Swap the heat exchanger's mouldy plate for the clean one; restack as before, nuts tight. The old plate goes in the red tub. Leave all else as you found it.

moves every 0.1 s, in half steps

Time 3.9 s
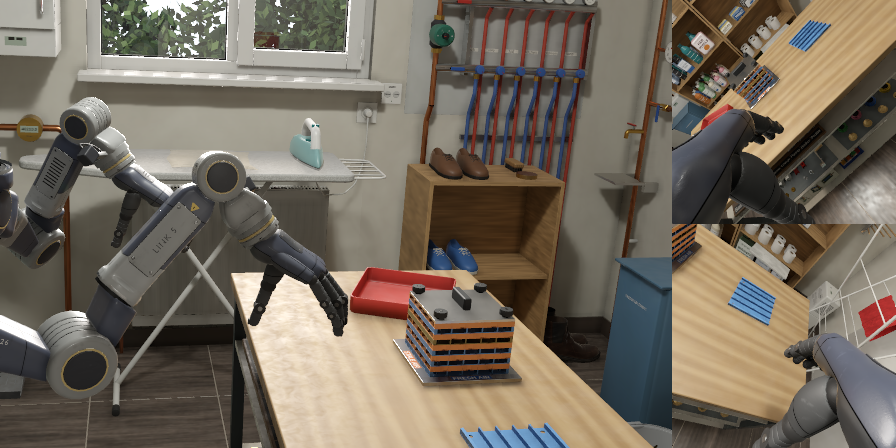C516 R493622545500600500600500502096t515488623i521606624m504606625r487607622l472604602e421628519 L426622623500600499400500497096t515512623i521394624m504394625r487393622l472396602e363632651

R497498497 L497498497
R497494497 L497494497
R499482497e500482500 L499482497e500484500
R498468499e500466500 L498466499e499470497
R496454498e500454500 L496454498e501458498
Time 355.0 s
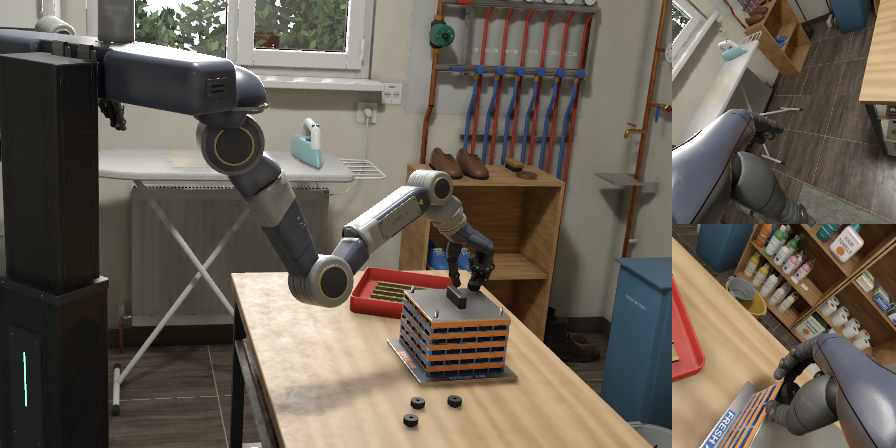C516 R575651682501600500591499541027t517528624i523567625m507572627r490540566l479539560e500635622 L374596744500600499447500415096t515512623i521394624m504394625r487393622l472396602e315606707

R512502458
R514502458m499492498
R527500479m499492497
R536500501i499493499m500497499
R518500522i499495500m500501500
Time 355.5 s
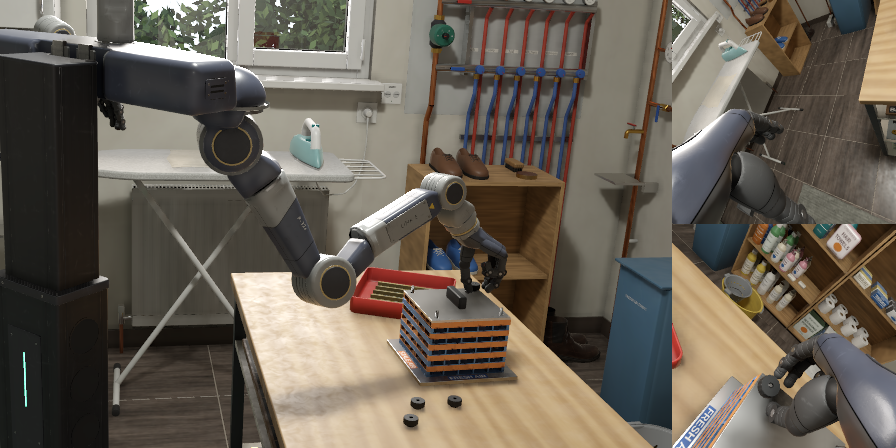C516 R582652676500600500592500540025t516526625i524568625m506565624r490540566l479539560e503633621 L373596743501600500447500415096t515512623i521394624m504394625r487393622l472396602e315606707

R494500529i500499500
R485500536e506494509
R483500537t505503500
R472498519t507506499i500501500
R462500495t507508499
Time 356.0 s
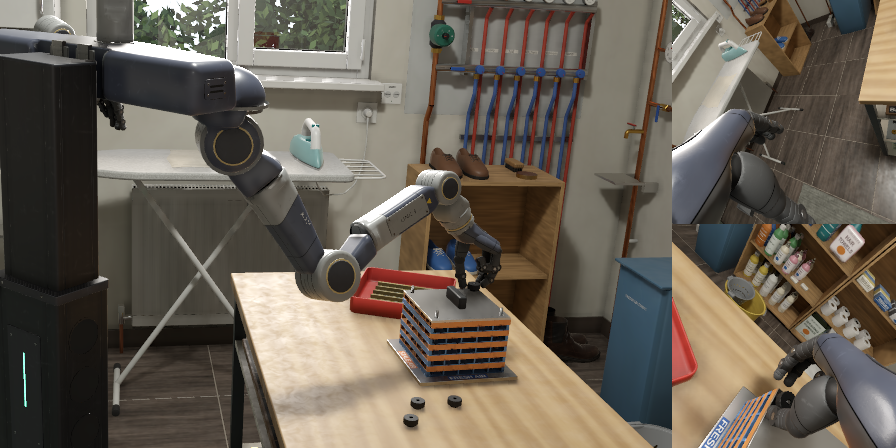C516 R578652684500600500591500540027t515525625i524567625m506567625r490540566l479539560e503633623 L373596744500600499447500415096t515512623i521394624m504394625r487393622l472396602e315606707

R479500473t501502499
R503498464t499500500
R512500458
R512502460m499492498
R511502488m499491498
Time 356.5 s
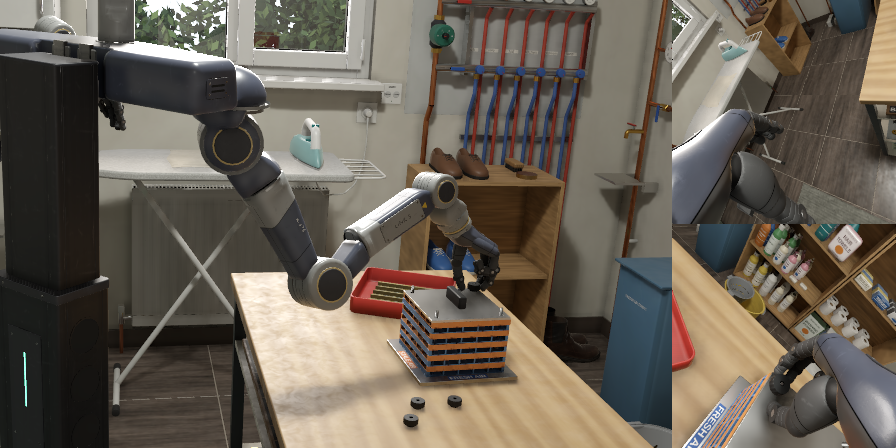C516 R577651677501600501591499541029t515527624i525573626m506570626r490540566l479539560e500635620 L373596744500600499447500415096t515512623i521394624m504394625r487393622l472396602e315606707

R509502514498496502500i498493499
R506500520500472500500i499493499m500500501
R502500509500446500500i499495499
R500498500500434500500i500499500m501502500
R500498498500432500500i500501501
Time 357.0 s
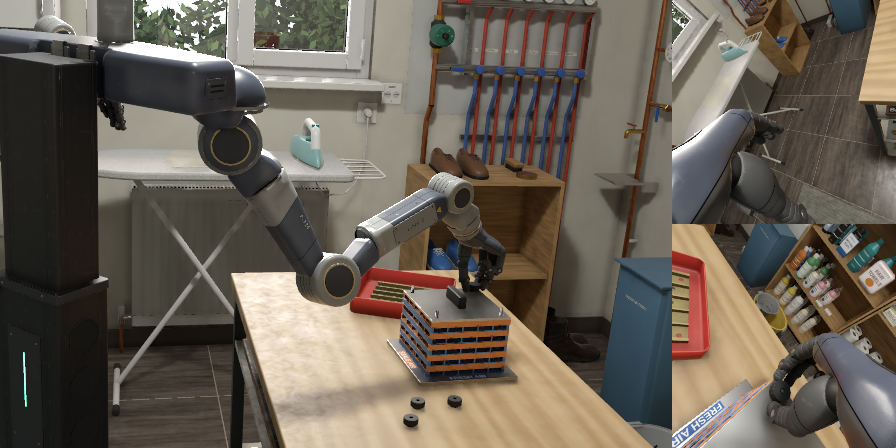C516 R579652680500600499573501568024t515527624i523565625m506566626r490540566l479539560e505632619 L374596744501600499447500415096t515512623i521394624m504394625r487393622l472396602e315606707

R500498498502432500500i501502501m500501500
R498498498502432500500
R498498498500430500500
R500498498500430500500
R500500498502432500500
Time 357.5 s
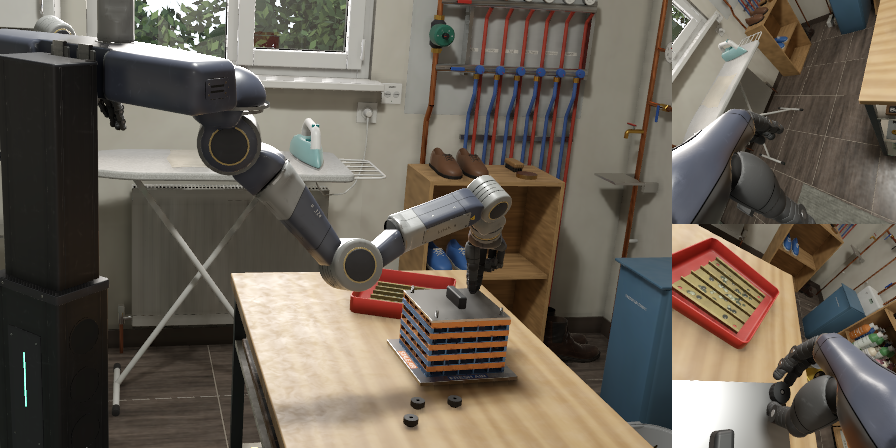C516 R579652680500600499517501599026t515526624i524567626m506567626r490540566l479539560e514623618 L374596743500600499447500415096t515512623i521394624m504394625r487393622l472396602e315606707

R498498498502436500500
R498498498500460498500
R498498498500486498500
hold
R498498498
